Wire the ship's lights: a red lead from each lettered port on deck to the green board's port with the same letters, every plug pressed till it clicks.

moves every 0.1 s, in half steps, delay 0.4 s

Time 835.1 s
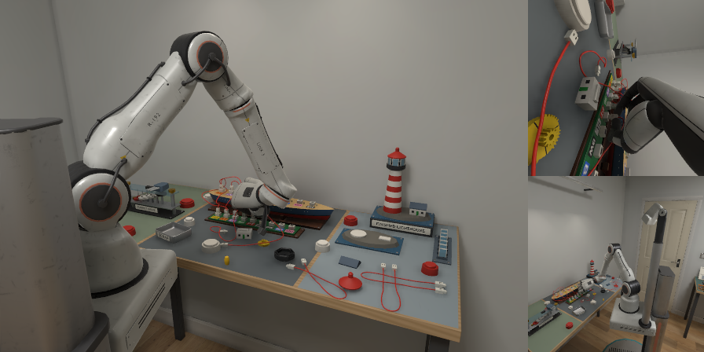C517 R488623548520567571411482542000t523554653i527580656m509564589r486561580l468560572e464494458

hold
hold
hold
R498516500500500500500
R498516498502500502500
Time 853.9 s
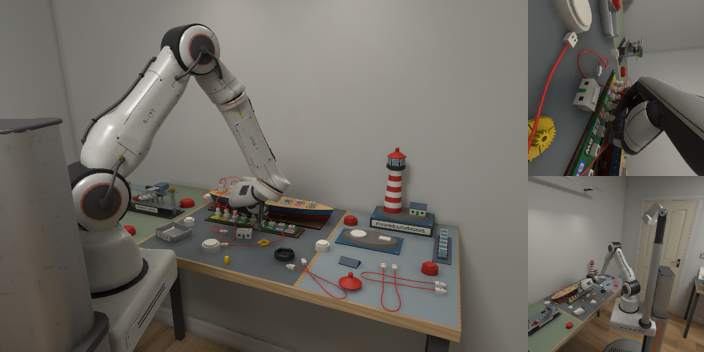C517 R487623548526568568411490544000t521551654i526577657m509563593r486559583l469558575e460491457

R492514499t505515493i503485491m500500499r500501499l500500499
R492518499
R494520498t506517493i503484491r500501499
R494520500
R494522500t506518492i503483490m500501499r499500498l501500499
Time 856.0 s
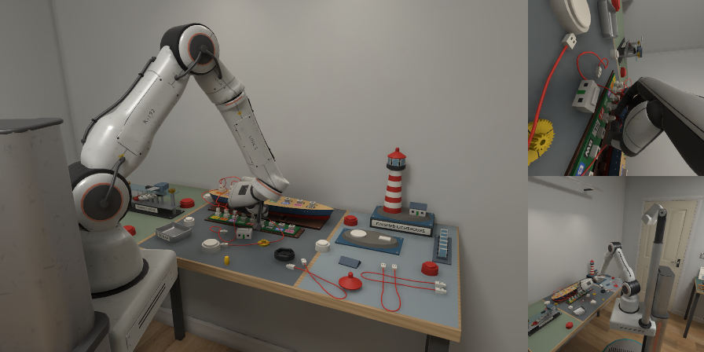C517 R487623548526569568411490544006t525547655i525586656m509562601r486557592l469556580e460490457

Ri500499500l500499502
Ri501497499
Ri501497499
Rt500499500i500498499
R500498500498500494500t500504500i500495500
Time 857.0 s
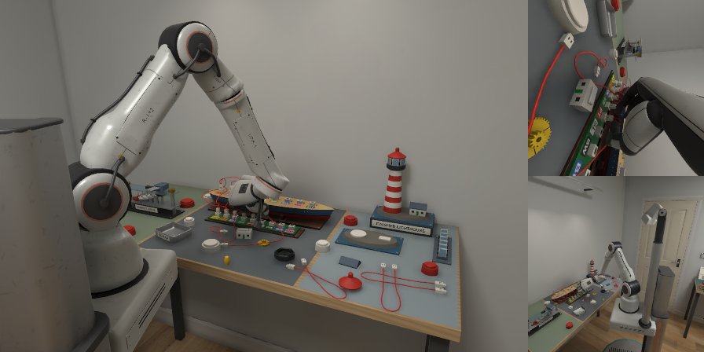C517 R487622548527569567411492544006t525547655i525586657m509561605r486557594l469555585e459489457

R500502498i501494500
R500504498i501494499
R500506500t500505499i500496498l501500499
R500508500t500507498i500495497m500500497r500501498l501501498
R502512498t501507498m500500496r500501496l501501497
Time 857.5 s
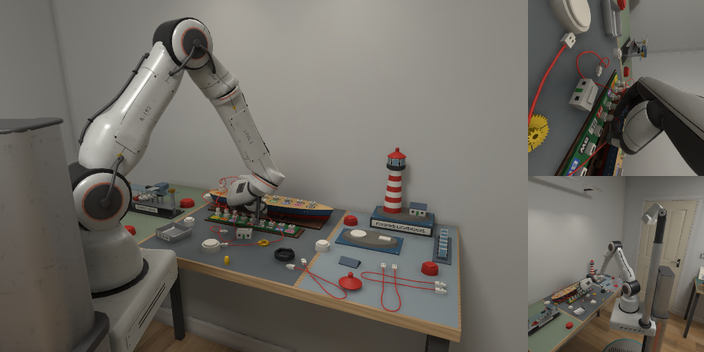C517 R487622548531569566410497544000t525549655i527578657m509561605r486557594l469555585e456488456

R502516498t501507497i501494497m500500496r500500496l500501497
R500516500t501508497m500500496r500501496l500501497
Rt502508497l500500497
R500516498t502509497i501492496m500500497r500501498
hold
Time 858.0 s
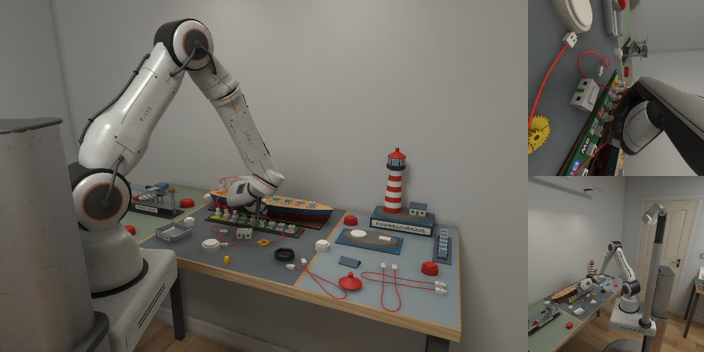C517 R487622548531569566410497544000t523550655i526575657m509562603r486558592l470556583e457488457

Rt502510496i502491495m500501498r499500498l500501499
R498512500t502508497i501493496m499500500r499500499l501500500
R498506500t502503498i500500498m499500503r500500503l501500502
R498502500t501498500i499508500m500498506r500501505l501499506
Rt501497500i499510500
R498502498t501496501i498510501m500500503r500500503
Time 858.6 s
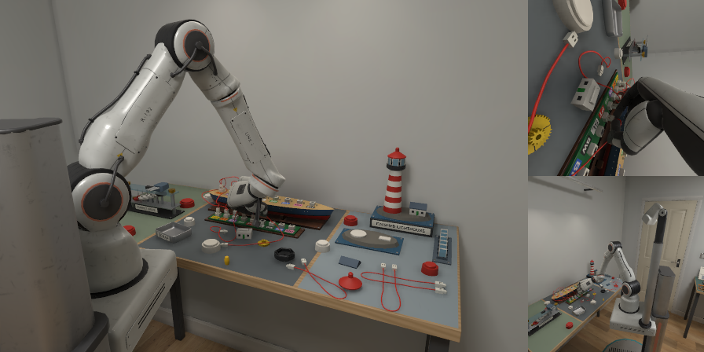C517 R487623548530569566410497544000t523550655i526576657m510562597r486558586l469557578e457489457

Ri499509502m499501502
R496500498i498508502m499501502r500499501
R496498498i499507502r500499501
R498496498i499505502r500499501
R498494498
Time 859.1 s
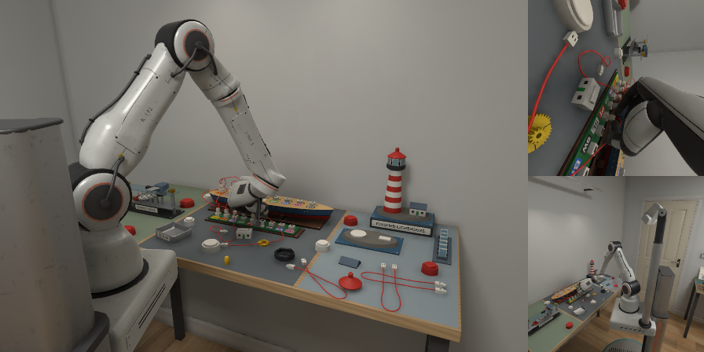C517 R487623548531569566410497544004t524547655i526584655m509561604r486559592l470556584e457488457

Ri499501502
Ri500500501
R500498498t500501500i500499501
Ri500498500
Ri500497499
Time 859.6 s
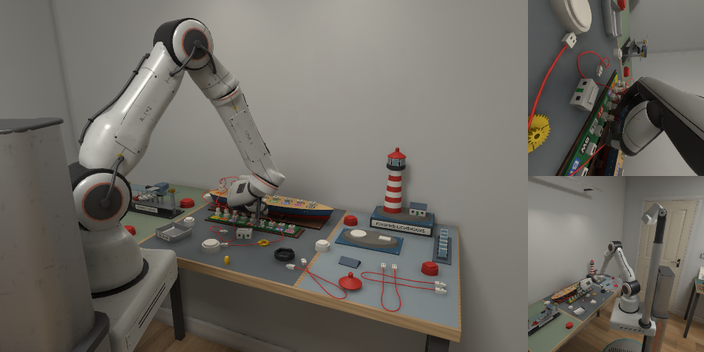C517 R487622548530569566410497544009t524547655i525590657m508562605r486557594l470556584e457488457

Ri500496499
R502498500502500502500t500504500i501493499
R506498500i501493499
R504498500502500502500i501493499
R500500500t500503499i501494499
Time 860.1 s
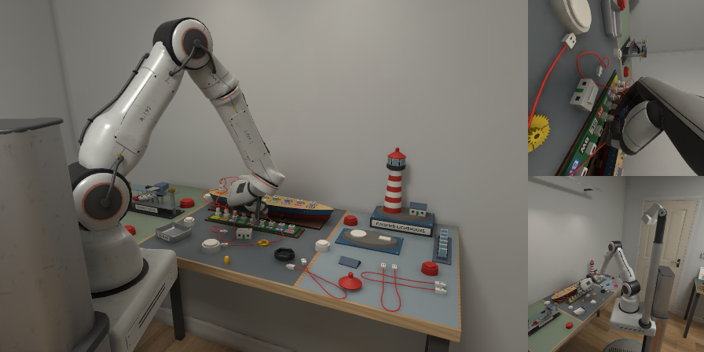C517 R487622548531569566410497544007t524547655i525589658m508561605r486557594l470556584e457488456

Rt500503500i501494500
Rt500503500i500495500
R498502498t500503500i500500499
R500504498t500502499i500497498
R500508498t501509495i502490494m500500497r500500497l500500498
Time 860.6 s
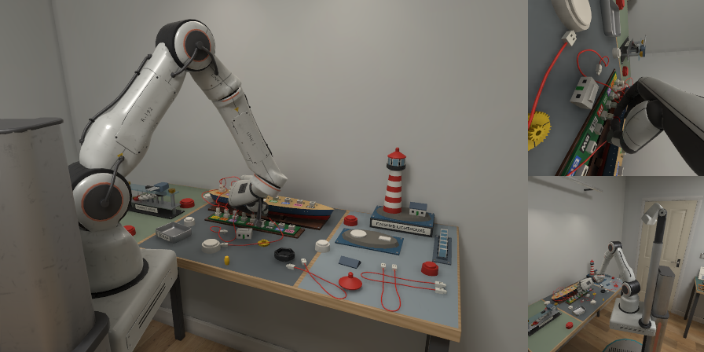C517 R488622548530568567410495544000t524552654i526579657m508561605r486557594l470556584e458488457

R500510498t502515492i503483491m500500495r500500496l500500496
R500514500t503518490i504480489r500500496l501501496
R500518500m500500495r500500496l501501496
R500518498m500500496r500500496l501501497
Rm500500496r500501496l500501497
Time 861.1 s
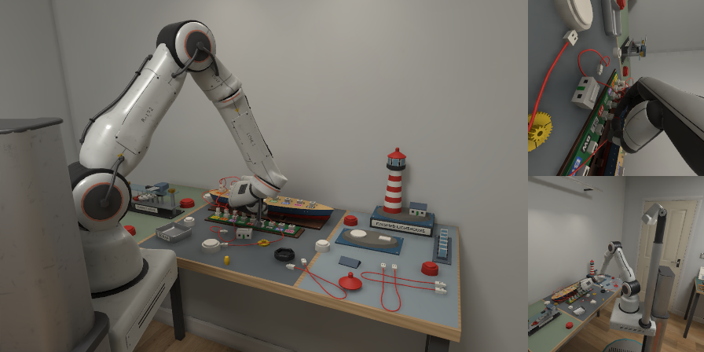C517 R488622548530568567410495544000t524554655i526579657m509562603r486557592l470556583e458489457

Rm500500496r500501496l500501497
Rm500500496r500501496l500501497
Ri504480489
R500510498t504513493i503485492m501500500r499500500l501500500
R500504498t503503497i501496496m500500503r500499503l500500504
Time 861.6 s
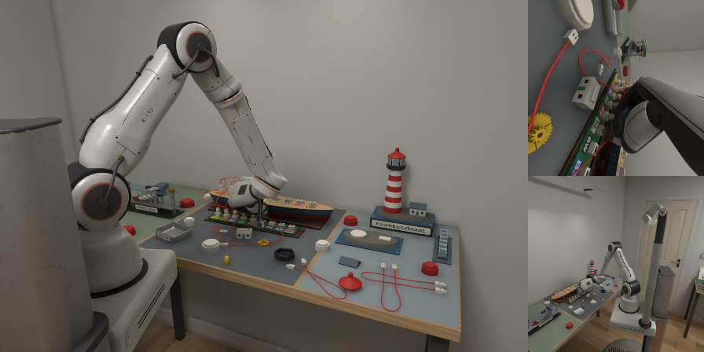C517 R488623548529568567410495544000t522554654i526579657m509562596r486558585l470558577e459489457

R500502498t502495500i499505499m500500510r500499509l501498507
Rt502493501i499508500l500499504
Rt501492501i499508501m500500507r500500506l500499502
R496500498500500500500t500496501i499507502l500500502
R496498500t500499500m499500503r500500502
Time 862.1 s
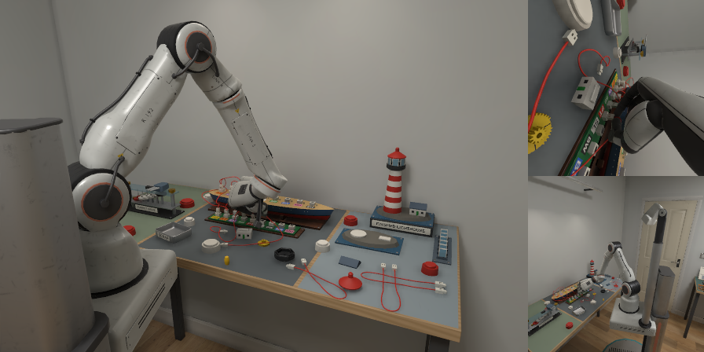C517 R488623548529568567411495544000t523554654i526579656m509562595r486558585l469558577e458489457

R494496500i499505502l500500502
R494494500l500499502
R496492500
R498494500l501499501
hold
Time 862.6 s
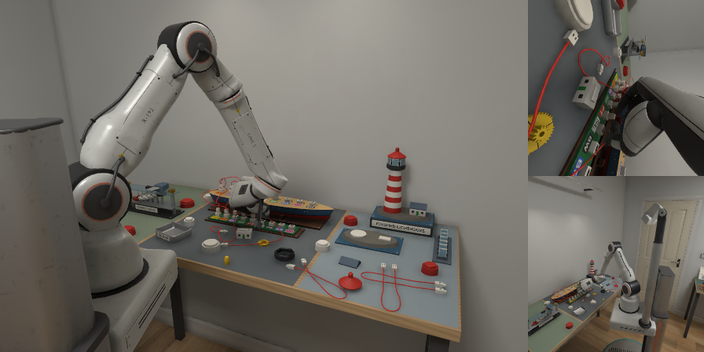C517 R488623548529569567411495545006t524547655i525586656m509561605r486557593l469557582e458489457

Ri500499500
hold
R498496498t500501500i500498499
R496482494500500498500i500498499
R493464488502500496500t501506498i501493497m500500497r500500498l500501498
R490442481506502496500t500499500i500499500m500501500r499500500l500500501
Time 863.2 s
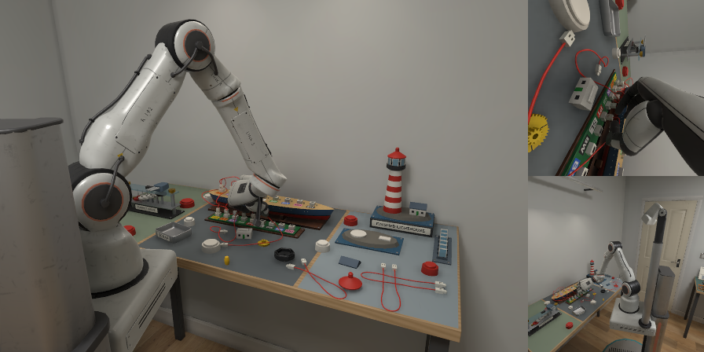C517 R487622548529569567411495544007t524547655i525589657m508561606r486557593l470555584e457488457

R488424473506504496500t500505498i501494498m500501498r500500498l500500499
R483414461502510502500t500498501i500500501m500501502r500500501l500500501
R476420452495516512500t500502499i500496499m500500501r500501500l501500500
R476448450486524529500t500497501i500501501m500500502r500500502l501500501
R478486452477528542500r500500501
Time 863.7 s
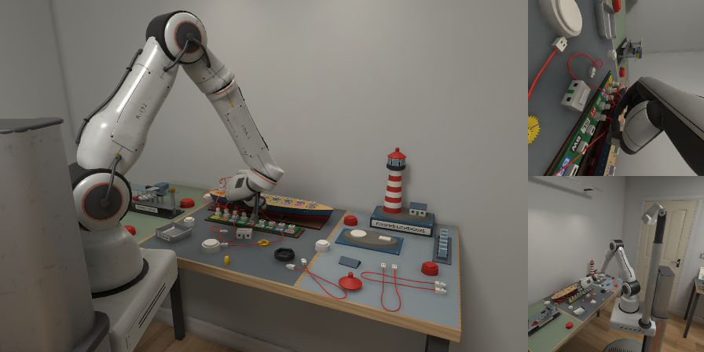C517 R486614546531567568411496545002t525550654i525585656m509561604r486557593l470556583e453484452

R482510455472532548500
R483518457470534550500
R485524459470534548500
R485530459470534546500
R485534459468536547500
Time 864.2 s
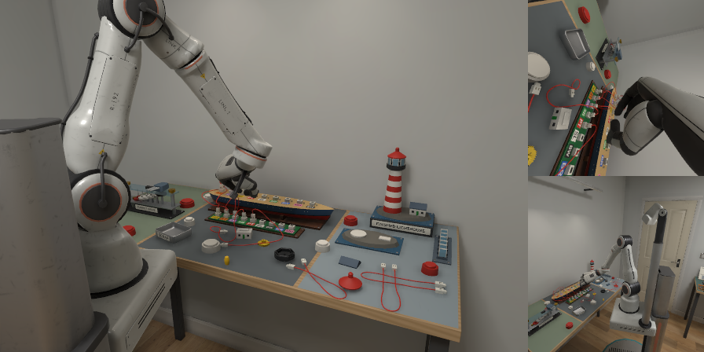C517 R480599533529578556422485561003t525549654i526584656m509562605r486557594l470556584e437473438

R485538461467538545500
R487544461467538543500
R487550461467536543500
R487552467471532538500
R490552471474526532500
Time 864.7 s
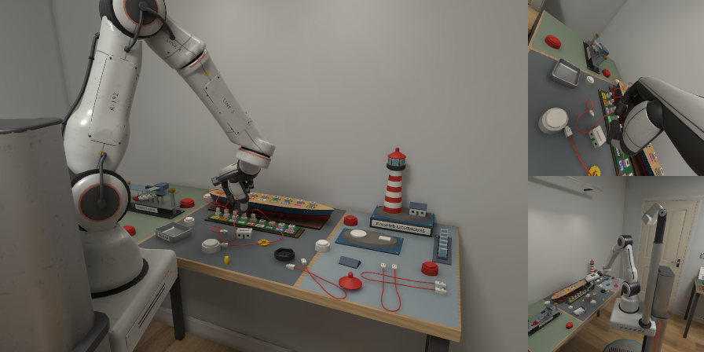C517 R474607520501597525456478587004t525548654i526584657m509562605r486557594l470556584e439473437

R492548477480518522500
R495540486487508513500
R496524494
R498510496498502500500
R498500498
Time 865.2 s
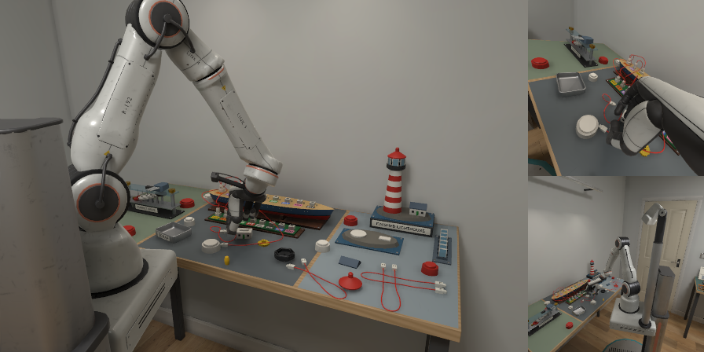C517 R469621509467594502493495600004t525548654i526584657m509562605r486557594l470556584e449478443

hold
hold
R496508498
R490520497502500498500
R488524497
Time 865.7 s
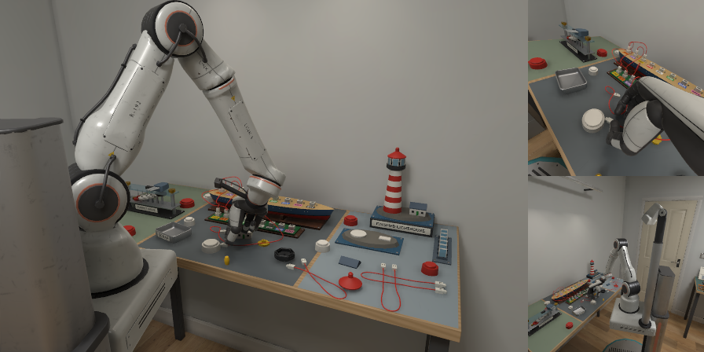C517 R468627507461592498497501600004t525548654i526584657m509562605r486557594l470556584e454481445

R490518499
R494514498502502500500
R496510498
R498506498
hold
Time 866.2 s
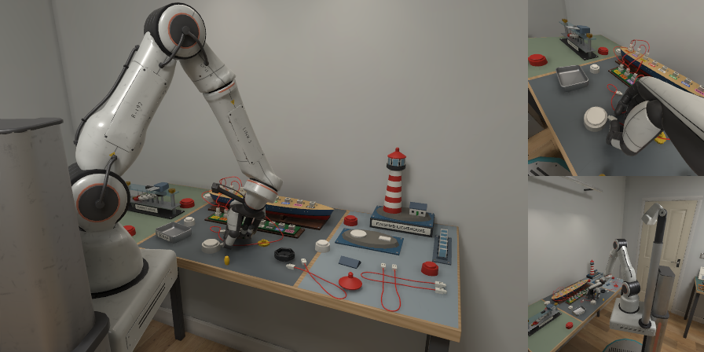C517 R466631507462592499497500600004t525548654i526584657m509562605r486557594l470556585e455483447

Ri499500500
Rt499500501
Rt499502501i499499500
Rt499505500i500495500
hold
Rt500504500i501495500
Rt500499500i500499499
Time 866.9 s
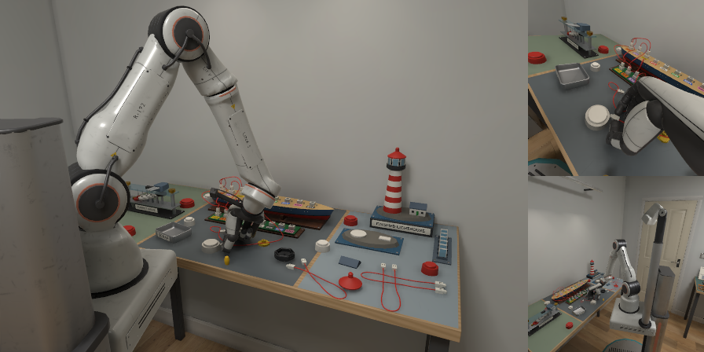C517 R465633507462592500498499600004t525548654i525584656m509562605r486557594l470556584e457484448

Rt500502499i500497498m500500498r500500497l500500498
Rt501504498i501495497m500500495r500500496l500500496
Rr500500496l501500496
Rt501505498i501495498m500500495r500500496l501501496
Rt500505498m500500496r500500496l501501496
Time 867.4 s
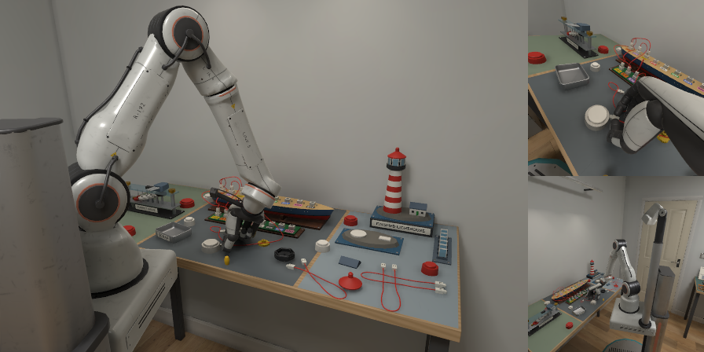C517 R465633507462592500498499600000t525552654i526581657m509562605r486557594l470556584e457484448

Rm500500496r500501496
Rm500500496r500501496l500501497
R498494500m500500496r499501496l500501497
R498484500m500500496r499501496l500501497
R500470498t501503499i501497499m500501496l500501497
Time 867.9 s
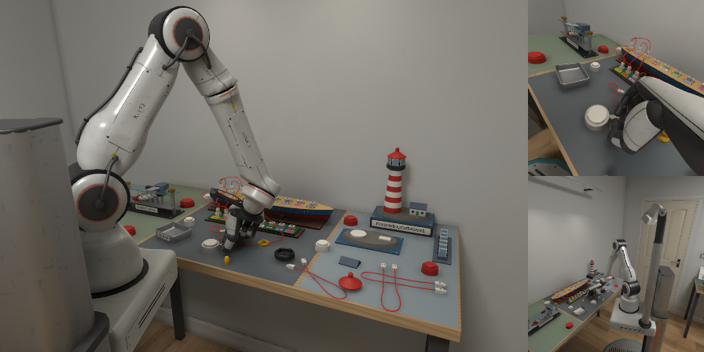C517 R465633507462592500498499600000t525552654i526580656m509562597r486557587l470557578e457484448

R500458498t501501500i500498500r500502498l500501499
R500468500t501502500i500498499m500501501r500502500l500500501
R498488500i500497498r500501501
Ri500498499
Rm500500501r500500501l501500501
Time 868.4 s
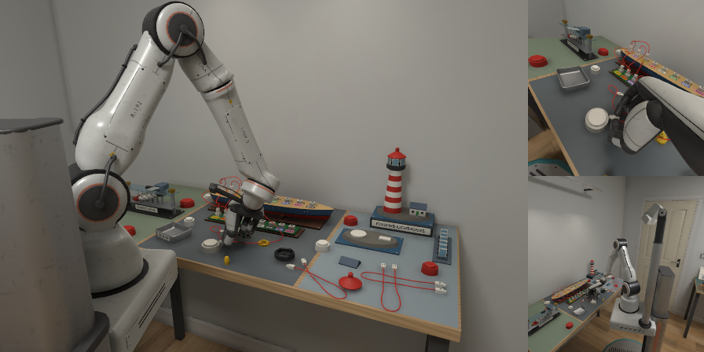C517 R465629507462592500498499600000t524552654i526580657m509563591r486558581l469559573e454482446

R500498500m500500502r500500501l501499501
R504482500502500496500r500500502l501499501
R508462503506504494500m500500502
R521448508509516491500t500503499i500497499l500500501
R537442515513532491500
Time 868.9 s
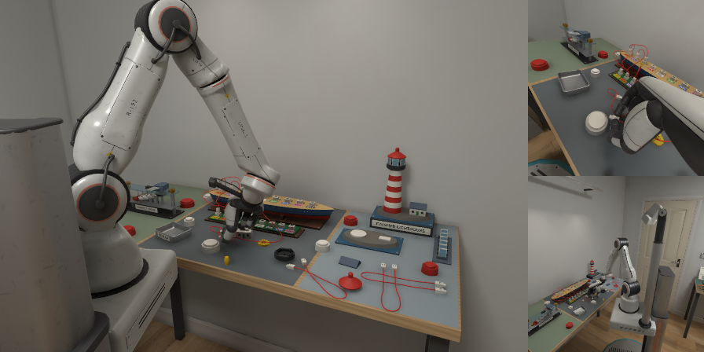C517 R465626507462592500498499600000t525552655i526581657m509563592r486559582l469558575e451480444

R556444524516548495500
R569454531516558499500t501503498i501496498
R575468534514562503500t501504498m500500498r499500498l501501499
R579478536512564505500i501495497m500501497r499501497l501501498
R581492540509564509500t500505498i501495497m500501496r500501497l500501497
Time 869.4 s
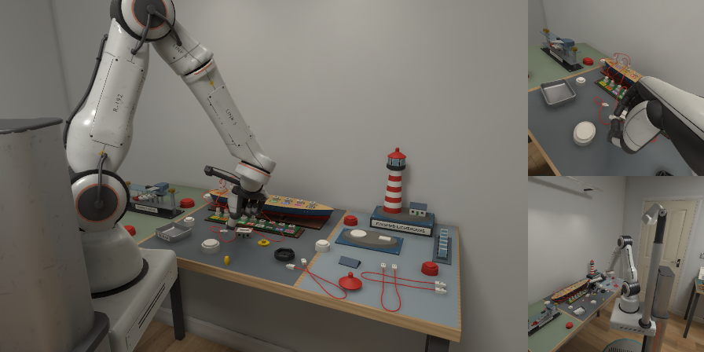C517 R473614511470594514516491598000t524552654i526581657m509563594r486559584l469558576e443474438

R585504542507564513500i501494498r500501497
R588520543507564515500m500500498r500501498
R588534543505562518500l500501499
R577550538501552518500i501495497
R558556530499536516500
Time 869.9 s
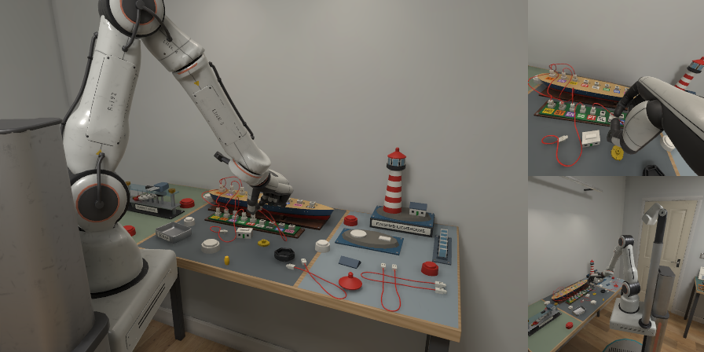C517 R495608522480590539568485571000t525552654i526580656m509564591r486560581l469559574e439473435

R536552519497522510500
R519544511
R506526504498504500500
R502510500
R500498500500500498500t501505498r500501499
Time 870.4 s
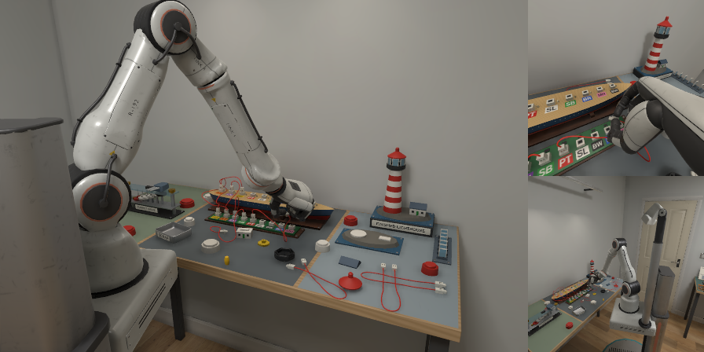C517 R515619532484586548594499534000t524552654i526580657m509564589r486561580l468560573e450480448

Rt501503499i500497499
Rt501502499i500498499m500500502r500499501l501499501
Rm500499503r500498503l501498503
Rm500499504r500499503
R498502498r500499503l501499502
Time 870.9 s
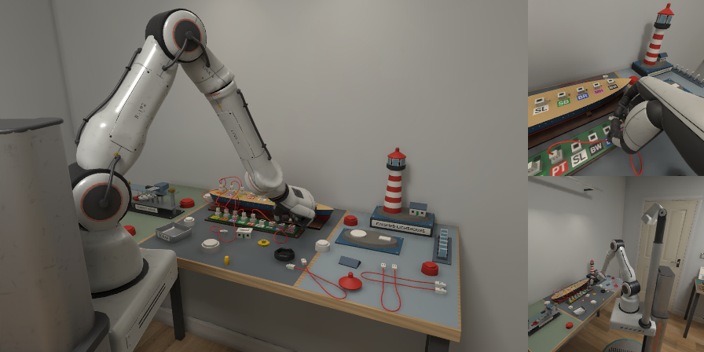C517 R517624533484587547595500531000t524552654i526580657m509564589r486561580l468560572e454484452

R500506498
R500510498
R500512500
R498512498
R498512498
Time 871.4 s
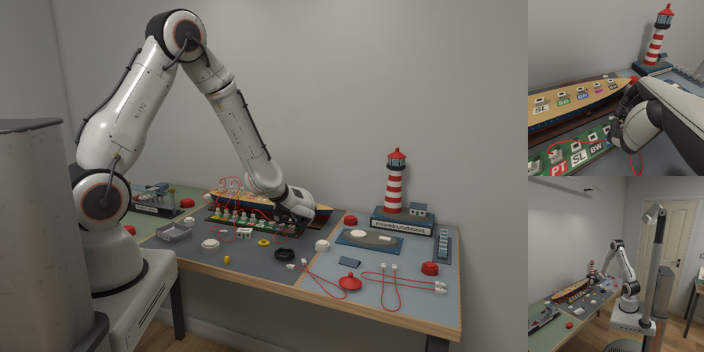C517 R517625533484587547595500531000t525552654i526580657m509562593r486559583l469558576e454484452

R498514498t500504499i501497499m500500501l501500501
R498516498m500501500r500501499l501500500
R498516496508500503500t499505499i500496499m500501498r499501498l500501499
R500514496517500507500t499506498i500495498m500501497r499501497l500501498
R498512496523500508500m500500497r500501497l500501497
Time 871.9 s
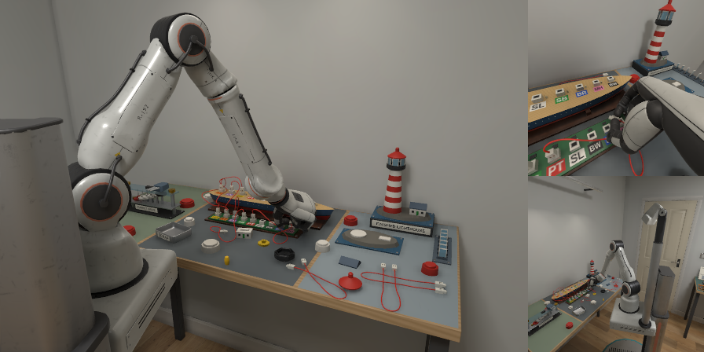C517 R517628533484587548595500532000t526552654i526580656m509563594r486559584l469558576e456486454

R498510496525500510500t499507498i501494498m500500498
R498510496525500510500m500500498r500501498
R498510496525500510500
R496510496519500509500
hold
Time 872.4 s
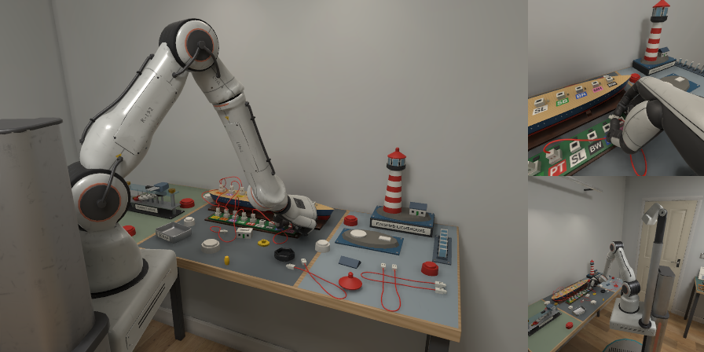C517 R517628533482579559595499531000t526552654i526580656m509563591r486560581l469559573e460489454

hold
R496508500
hold
R496510500
hold
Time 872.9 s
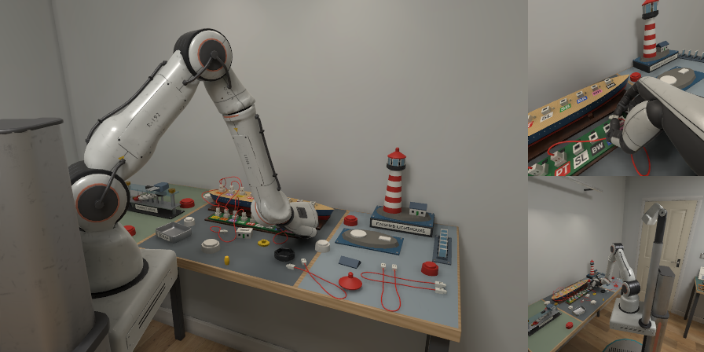C517 R517628534478568570595499531000t526552654i526580657m509564589r486561580l469559573e467493453

hold
R496510500498500506500
R496510500497500510500
R496508500500500498500
R496508500505500486500
R496508500502500496500
R496510500497500510500
hold
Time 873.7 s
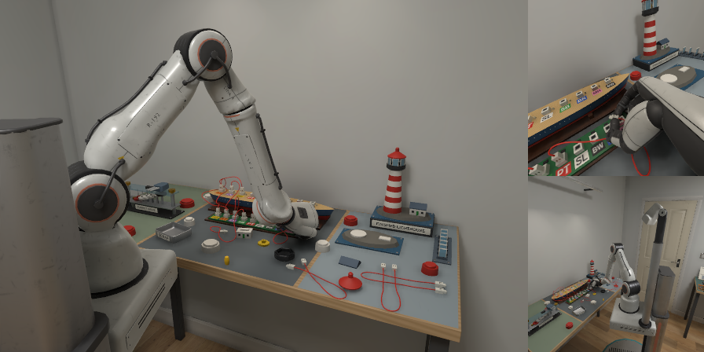C517 R517629534475568569595503531000t526552654i526580656m509564589r486561580l469559573e467493453

R496508500500500500500
hold
R496510498500500498500
hold
R496508500
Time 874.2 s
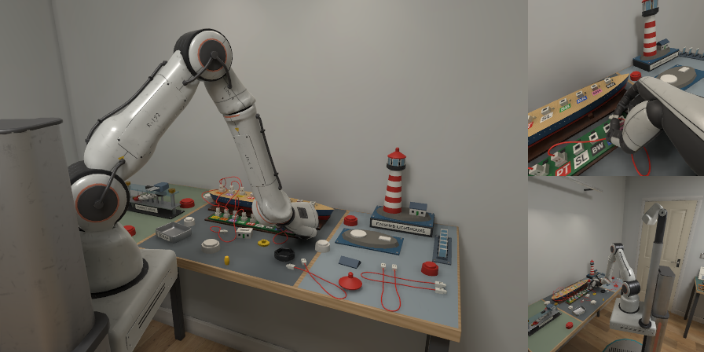C517 R517629534476568569595501531000t526552654i526580657m509564589r486561580l469559573e467493453

Rt499509497i502491496m500500501
R496506500t500517492i503484491m500500502r500499502l501500502
R496502500t502525487i505476485l501500501
Rt502526486r499500500
Rm500500499l500500499
Rr500501498
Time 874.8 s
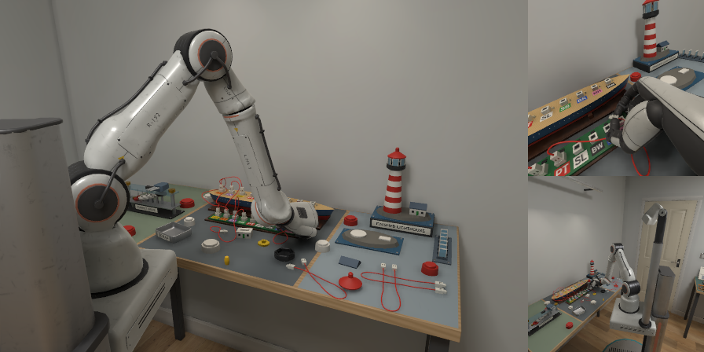C517 R517629534477568569595499532000t526552654i526580656m509564590r486561580l469559573e467493453

hold
R498498500
R496494500
R498484500t502524487i505477486m500501499l500501499
R498472498t502520490i504480489m500501497r499501498l500501498
R496462498502500498500t501515493i503484492m500501497r499501497l500501498
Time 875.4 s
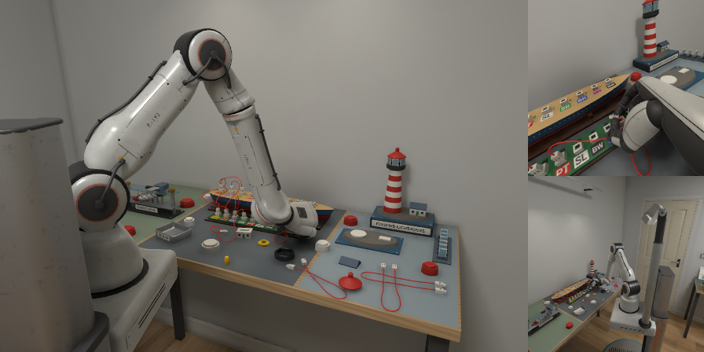C517 R517628534477568569595500531000t526553654i526580656m509563590r486561580l469559573e467493453

R494452502504500496500t501511495i502488494r500502498
R491432511506506500500r500501500l501500500
R483418517509516507500m500500501r500500501l501500501
R476414524512530523500t502513494i503486493
R470418530515540537500t502516492i503484491m500499502l501499501
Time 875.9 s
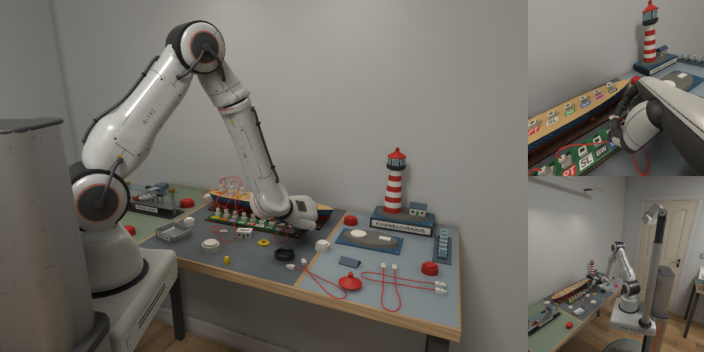C517 R517622534478568570595499531000t524553654i526580657m509565587r485561578l468560571e464490451

R470434532515544543500t503518491i504482489
R470448530516546547500t503521489i505479487
R472458530518544549500t503523488i505477486
R474466528518542547500t504525486i506475484
R474472528518540549500
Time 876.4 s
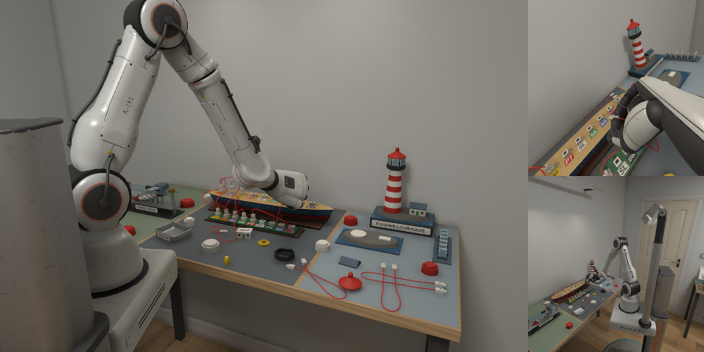C517 R512600541486556581599515506000t525553654i526580657m509564588r486562579l469560572e446478446

R474476528516538549500
R478480528516538551500
R476482528516538551500
R476484528516538551500
R476486526516536551500
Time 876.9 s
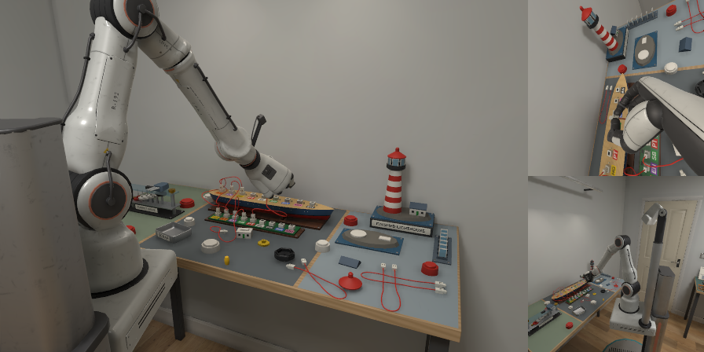C517 R506589549501538593576560474000t525553654i526580657m509564589r486562579l469559572e433473442

R474488528516536553500
R476488528516534553500
R480490528514534553500
R482492527514532553500
R482496525514532555500
